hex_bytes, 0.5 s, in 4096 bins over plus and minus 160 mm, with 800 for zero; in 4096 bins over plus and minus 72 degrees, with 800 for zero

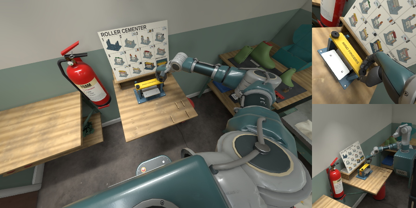R 33 540 519, 0 100 1, -69 -1 72, 19, tips 11 29 124, 24 62 125, 6 64 125, -9 40 58, -21 40 52. Base. Head -19 59. Camera 689, 0 86 51, 100 0 0

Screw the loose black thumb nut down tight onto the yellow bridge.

7FE7FE8038088019CBF7882480E7FA8008008007FE7F47F57F381F7ED7FC80D7F2800800800800800
